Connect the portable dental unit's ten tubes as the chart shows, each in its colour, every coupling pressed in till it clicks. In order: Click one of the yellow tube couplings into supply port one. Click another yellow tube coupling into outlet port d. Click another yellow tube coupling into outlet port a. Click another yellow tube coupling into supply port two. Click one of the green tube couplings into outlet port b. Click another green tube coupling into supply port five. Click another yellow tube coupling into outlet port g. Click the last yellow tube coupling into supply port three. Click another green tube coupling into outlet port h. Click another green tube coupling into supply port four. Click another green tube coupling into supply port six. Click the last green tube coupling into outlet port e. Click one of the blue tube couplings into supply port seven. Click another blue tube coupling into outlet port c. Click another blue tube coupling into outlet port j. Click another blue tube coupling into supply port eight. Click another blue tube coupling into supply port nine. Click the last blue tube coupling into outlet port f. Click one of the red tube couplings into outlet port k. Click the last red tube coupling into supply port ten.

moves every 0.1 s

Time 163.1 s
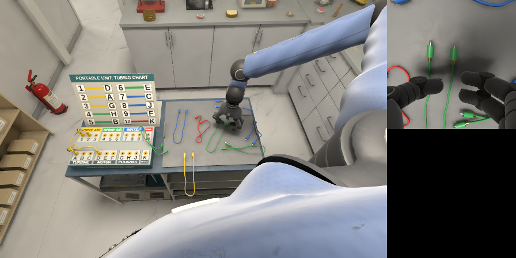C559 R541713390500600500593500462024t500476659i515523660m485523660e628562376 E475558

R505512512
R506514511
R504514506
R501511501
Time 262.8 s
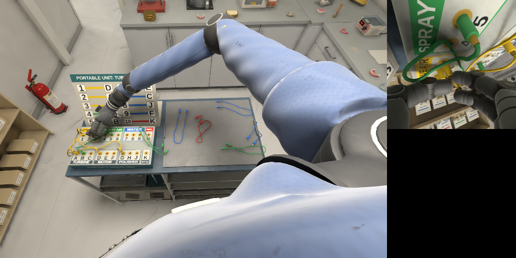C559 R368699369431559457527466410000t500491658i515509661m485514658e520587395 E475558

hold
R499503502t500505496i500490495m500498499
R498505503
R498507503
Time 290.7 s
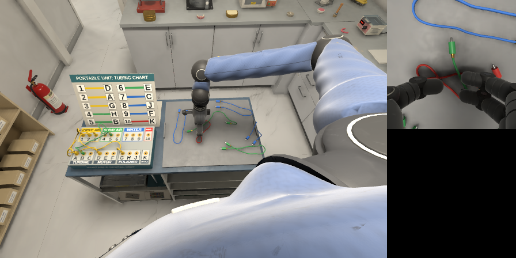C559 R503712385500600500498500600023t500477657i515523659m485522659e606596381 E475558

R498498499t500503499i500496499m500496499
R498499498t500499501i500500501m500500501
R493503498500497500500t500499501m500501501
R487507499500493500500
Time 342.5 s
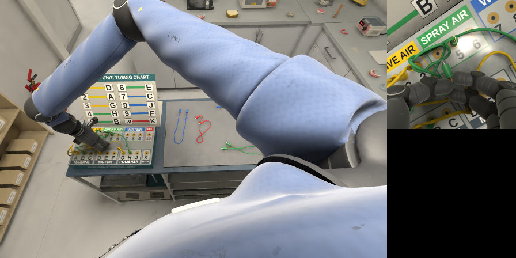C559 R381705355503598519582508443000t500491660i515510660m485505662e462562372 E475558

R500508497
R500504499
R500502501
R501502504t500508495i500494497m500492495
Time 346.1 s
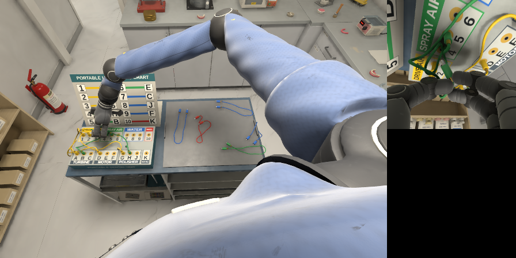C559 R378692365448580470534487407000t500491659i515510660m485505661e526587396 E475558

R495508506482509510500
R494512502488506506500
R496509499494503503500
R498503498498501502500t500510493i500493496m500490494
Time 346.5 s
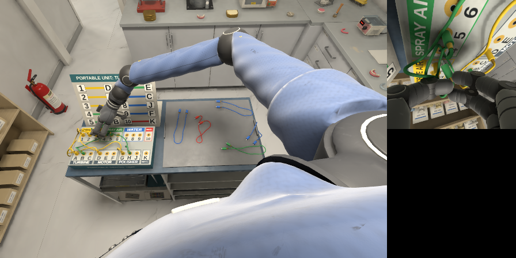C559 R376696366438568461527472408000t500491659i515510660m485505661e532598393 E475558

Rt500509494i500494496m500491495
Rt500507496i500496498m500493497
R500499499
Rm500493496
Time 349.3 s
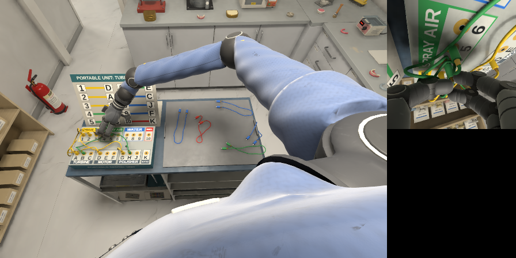C559 R378700370437566460528472408000t500491660i515512661m485505661e535601393 E475558

hold
hold
hold
R503504502
R504506503
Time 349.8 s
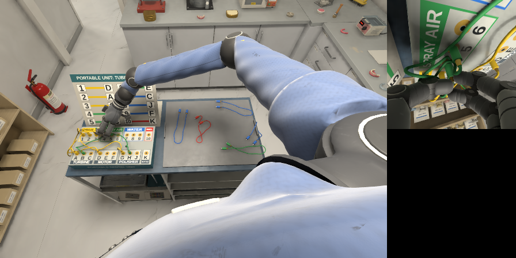C559 R379700370436566460528471408000t500491660i515512661m485505661e535601393 E475558

R504507503
R503509502
R502510501
R502511501
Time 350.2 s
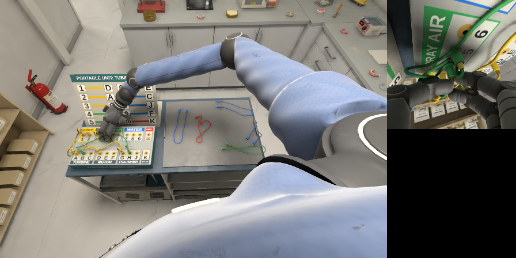C559 R379701371436566460528471408000t500492660i515513661m485505661e535601392 E475558

hold
hold
hold
R504504499t500512492m500489494
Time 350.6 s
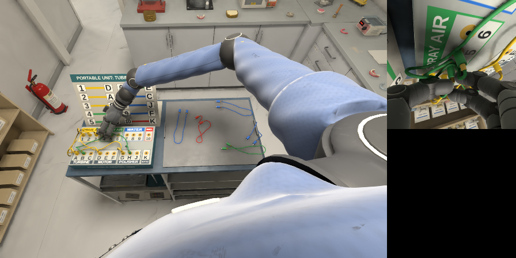C559 R379702371436566460528472408000t500492659i515513661m485505661e535602392 E475558

R503500499t500504495i500494495m500497496
R503498499t500492498i500504497m500510498
R503496500t500485500i500509498m500517499
R503495501t500484502i500510500m500518501
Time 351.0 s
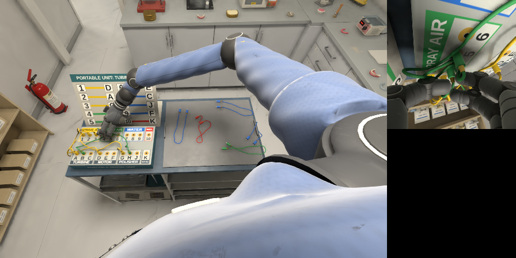C559 R380702371437567461527472408006t500485658i515516659m485512659e536601392 E475558

R503494500t500486500i500509500
R503492500t500491499i500504500m500505500
R504489502i500501500m500501500
R506486503t500501500i500499500
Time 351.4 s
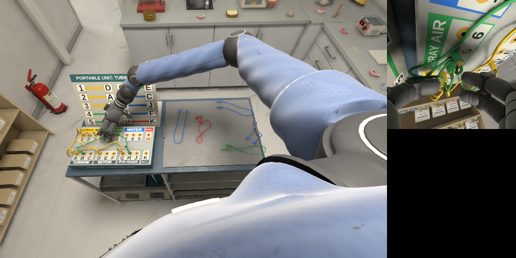C559 R381698372437567461527472408030t500471658i515524660m485523660e538599393 E475558

R508484504t500504500e507488505
R507485503
R505488502t500503500
R503493500
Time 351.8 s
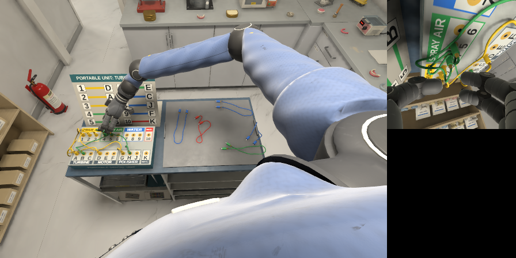C559 R384693374437567461527472408025t500475658i515523660m485523660e541595395 E475558

hold
hold
hold
R511494493502498500500
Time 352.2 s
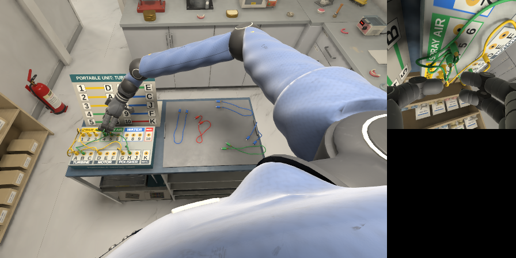C559 R385692374437567461527472408025t500476658i515523660m485523660e542594395 E475558

R524489488505496501500
R537489486509492502500
R546491484513487502500
R553493485516484502500
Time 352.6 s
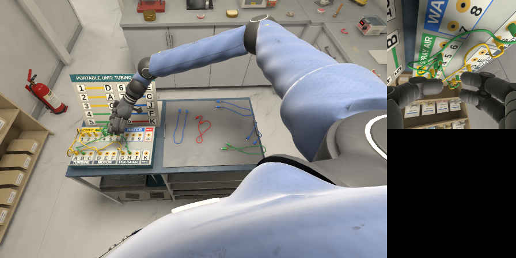C559 R400688368440571463539485409025t500476658i515523660m485523660e555588397 E475558

R558497486517482502500e536472504
R560499488517481501500e535470503
R560500488516480501500
R560500487516479501500
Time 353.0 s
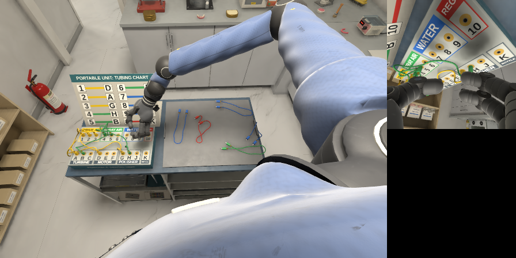C559 R427688363447578467563510423025t500476658i515523660m485523660e572576398 E475558

R560499488515479501500
R560499489515479500500e535476495
R561501489515479500500e535477493
R560502490514478499500
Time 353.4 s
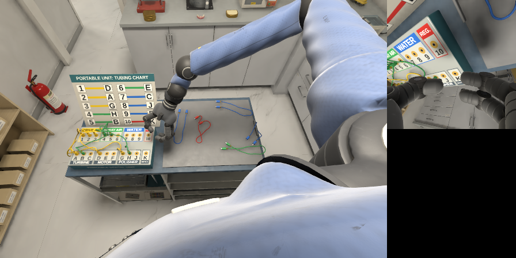C559 R454689359455585471582527450025t500476658i515523660m485523660e589567395 E475558

R560504491513478499500
R560506493513478499500
R561508496512477499500e536486486
R560509497512477498500e533486486
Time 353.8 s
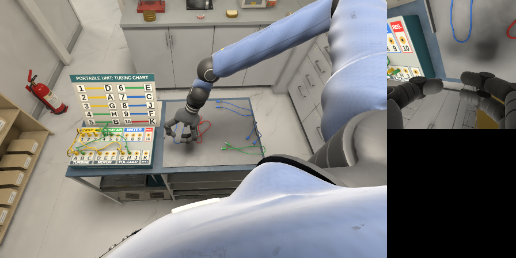C559 R481692357464590475593533486025t500476658i515523660m485523660e606561389 E475558

R560510497511477498500e536493482
R560510497510477498500e543505475
R560510497510477497500
R559511497510477497500
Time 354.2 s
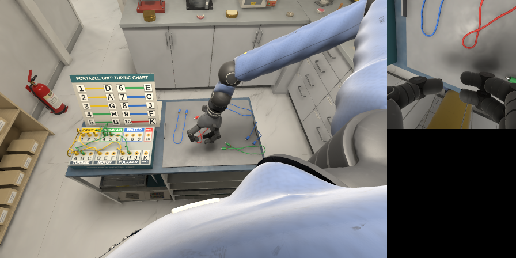C559 R508697356474594480592530525025t500476658i515523660m485523660e624560380 E475558

R557510497509477497500e541504471
R557510498508476497500e539505469
R559510498508476496500e536499470
R556512498507478496500e530497473
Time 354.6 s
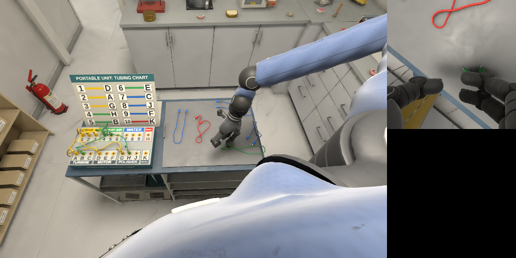C559 R534702356484598485577522560025t500476658i515523660m485523660e640561367 E475558

R549515497506480496500
R535518498505484497500e517507482
R522520498503490498500e508511489
R510513499501495498500e503508496
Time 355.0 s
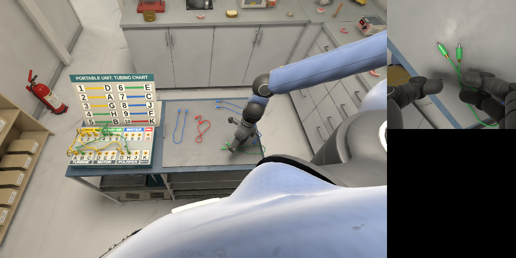C559 R551710356491599488561515578025t500476658i515523660m485523660e648562359 E475558

R502503499e501504498
Re501500499
hold
R499499499t500502500i500497500m500497500
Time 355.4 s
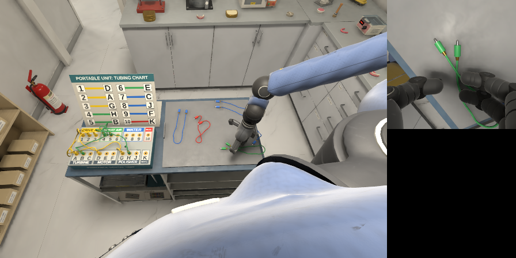C559 R552711356492599488560514579025t500476658i515523660m485523660e648563359 E475558

R496504503500499500500t500501500i500499500m500499500
R491509507500497500500t500504498i500496498m500496498
R488513509500496500500t500499500i500499500m500499500
R488515509501497500500t500504499i500496499m500496499
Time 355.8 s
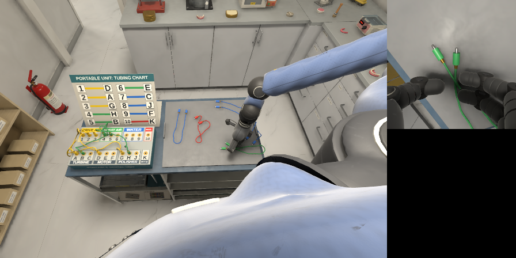C559 R549715359492599488557514581019t500478657i515520659m485520659e643566364 E475558

R492514506501498500500t500500501i500499501m500499501
R498511501t500502500i500499500m500498500
R500508498t500500501i500501501m500500501
R500504498
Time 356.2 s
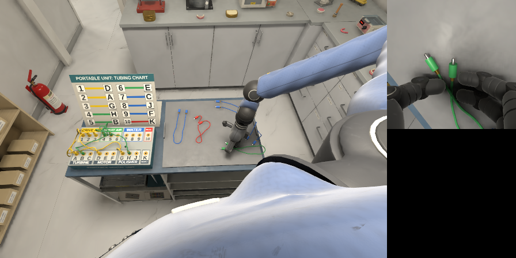C559 R547721360493599488556514582017t500479658i515519659m485519660e639569366 E475558

R499501499
hold
Rt500500501
hold
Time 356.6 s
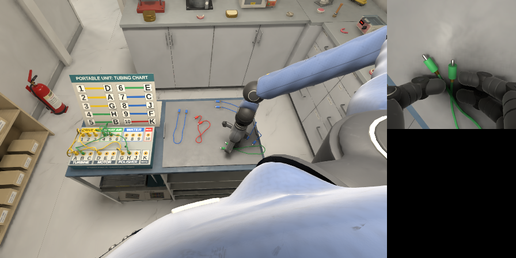C559 R547722360492599488556514582017t500480658i515519660m485519660e639569367 E475558

hold
R500499499t500505500i500495500m500495500
hold
Rm500495500
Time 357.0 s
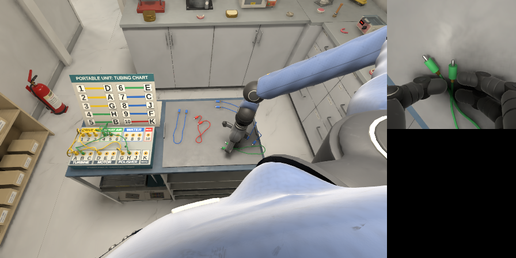C559 R547722361492599488556514582011t500483659i515516660m485516660e639569366 E475558

Rt500504500i500495500m500495500
Ri500495500m500495500
Rt500504500i500501500m500495500
Rt500504500m500495500
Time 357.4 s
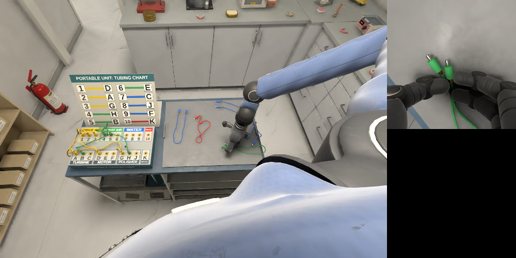C559 R547722361492599488556514582004t500485659i515512660m485511661e639569366 E475558

Rt500500499m500494499
Rm500494499
Rm500494499
Rt500504498i500498499m500498498
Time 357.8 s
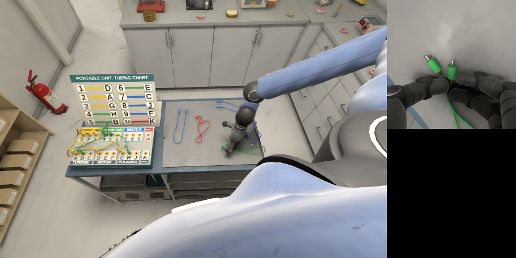C559 R547722361492599488556514582004t500485659i515515660m485507661e639569366 E475558

Rt500509496i500495498m500495496
Rt500513493i500491496m500492494
Rt500513493i500492496m500491494
R499498499i500493496m500490494
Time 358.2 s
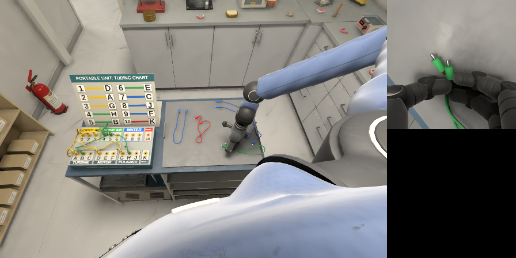C559 R547722360492599488556514582000t500488658i515511658m485507660e639569366 E475558

R499496499t500511493i500493497
R500493499t500510494i500494498m500491495
R500490499t500506496i500497499m500494496
R499486499t500505497i500498499m500495497
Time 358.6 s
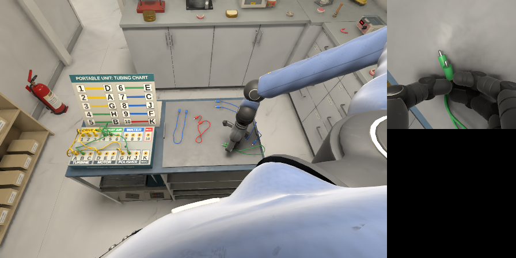C559 R547720361492599488556514582000t500489658i515511659m485507660e640568365 E475558

R499482499m500494497
R499482498e506492496
R499484498e505492497
R499488499e505494497
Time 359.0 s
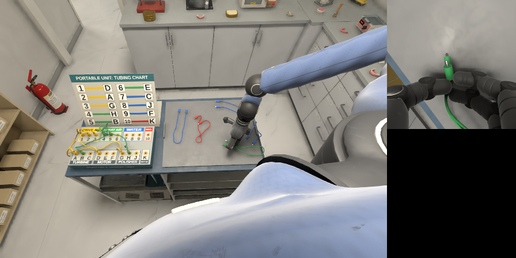C559 R547712360492599489556514582000t500489658i515512659m485505660e643564364 E475558

Ri500497499e503498498
hold
hold
hold
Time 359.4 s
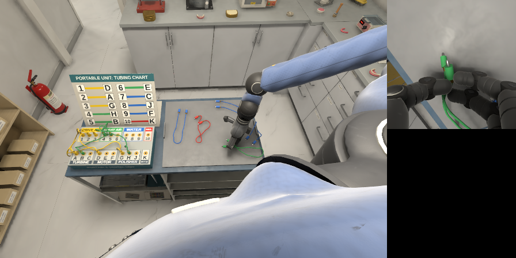C559 R547711361492599488556514582000t500489658i515512659m485504659e643564364 E475558

hold
hold
hold
hold
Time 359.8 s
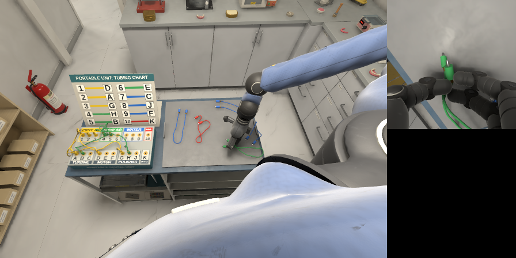C559 R547711361492599488556514582000t500489658i515512659m485504659e643564364 E475558

hold
hold
R500486499
R499471499500501500500
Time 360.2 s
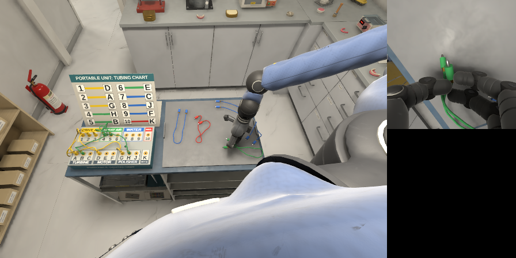C559 R547707361492599489556514582000t500489658i515512659m485504659e644563363 E475558

R498449499499505501500t500506497i500496499m500496498
R498432501498509502500t500507496i500495498m500495497e526475475
R496427502498515506500t500508495i500494498m500494497
R494430504498521510500t500509494i500493497m500493496
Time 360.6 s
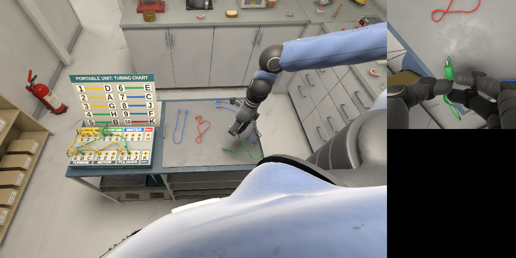C559 R546679362483598489569520570000t500490659i515512659m485504660e655554351 E475558

R495429504496525513500t500510493i500492496m500492495
R494424505494527514500t500512493i500491496m500491495
R493420506493528514500
R492417507491529513500e526503445
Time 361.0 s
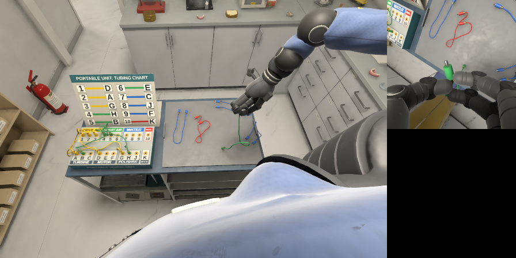C559 R542645365460591494585540535000t500490659i515511659m485504660e672551326 E475558

R492416505490529512500t500512492e520508454
R494417503489529511500i500490495m500490494e516510461
R493421501486530509500e510508473
R490441497484527506500
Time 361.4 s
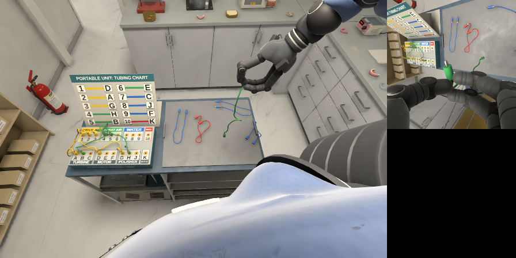C559 R540611367446584500584553489000t500490659i515511660m485504660e678554312 E475558

R484463496482526504500
R478482496480525502500
R475494495479524501500
R476499495478524500500
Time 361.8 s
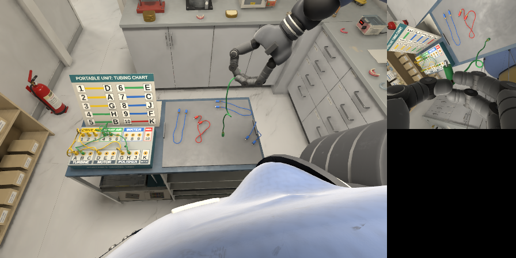C559 R531604365444583496569544443000t500490659i515511660m485504660e675551319 E475558

R477499493478524499500
R476498492479524499500
R476498493480525498500
R477498493480525497500
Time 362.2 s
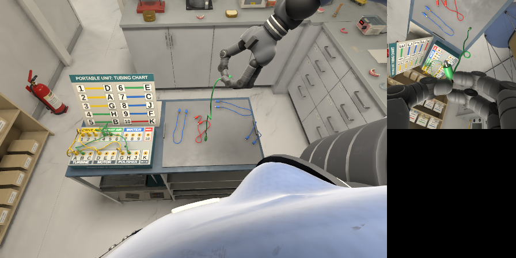C559 R520604363444582491542518411000t500490659i515511660m485504660e670547330 E475558

R477498493479524497500
R476499494479524497500
R476499494481522497500
R477499493484518497500e487493517
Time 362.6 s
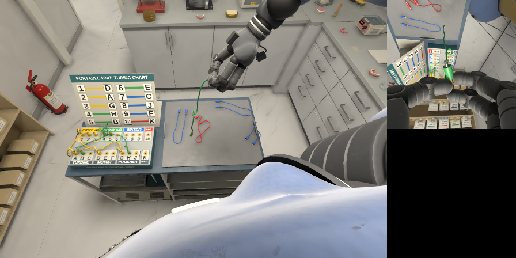C559 R510605360444582485508488401000t500490659i515511660m485504660e663544341 E475558

R477501493487512497500e487491519
R476507494492506499500
R477519494495501501500
R477532494496500503500
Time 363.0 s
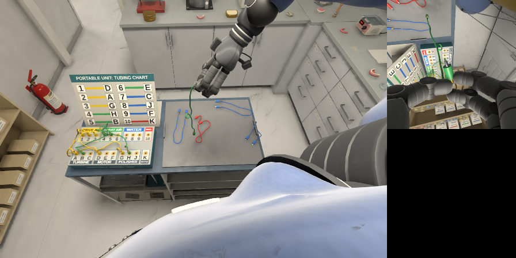C559 R500611358444580479501475403000t500490659i515511660m485503660e655541352 E475558

R469543496496499505500
R453550497496499505500
R440549499496499505500e455514546
R436540499497499504500e449515546
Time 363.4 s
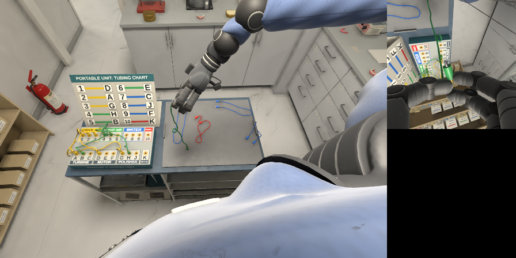C559 R478632357440575472504468405000t500490659i515511660m485503660e639547368 E475558

R436533499498500503500e446518543
R435531498499501503500e443520539
R433531498500501504500e442524534
R431532499500501504500e439530530
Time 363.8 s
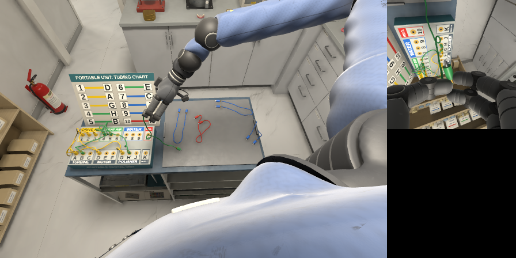C559 R449646357437572470506465406000t500490659i515511660m485503660e611555387 E475558

R428535500501501505500e435532526
R424540500501501506500e435537521
R421541503502502507500e434544514
R417544510503503508500e433548508
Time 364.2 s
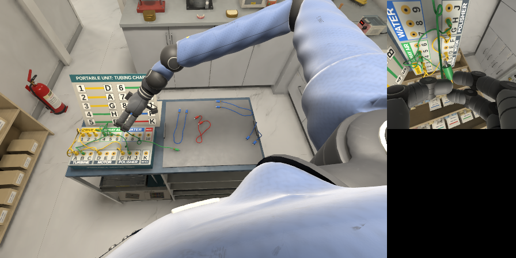C559 R415665358432567470507466406000t500490659i515511660m485503660e580570397 E475558

R420548516503503509500e437549502
R438550520504504509500e455549495
R460549521504504509500e474547490
R480543516e486537490
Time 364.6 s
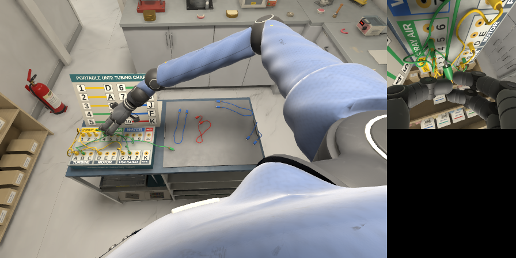C559 R391686366424560474508470405000t500490659i515511660m485503660e558589396 E475558

R492537509502502503500e490527492
R497528504
R498520500
R499510499t500511493i500492496m500492496
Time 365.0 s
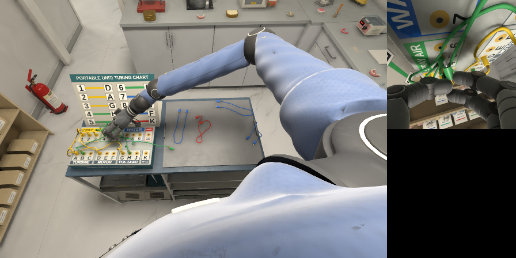C559 R389698368423559476507471405000t500490659i515511660m485503660e554598394 E475558

R500503499t500507495i500495497m500495497
Rt500506496i500496498m500496498
hold
hold
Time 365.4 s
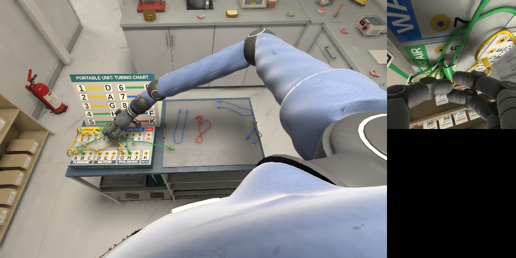C559 R389698368422559476507471405000t500490659i515511660m485503660e555599393 E475558

hold
hold
hold
hold
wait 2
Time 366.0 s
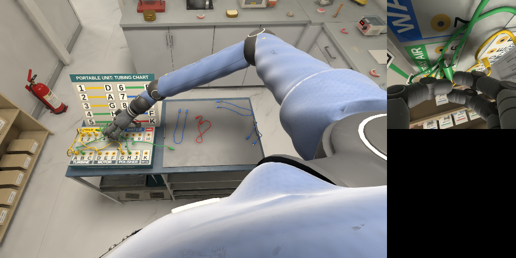C559 R389698368422559477507471405000t500490659i515511660m485503660e555599393 E475558

hold
hold
hold
hold
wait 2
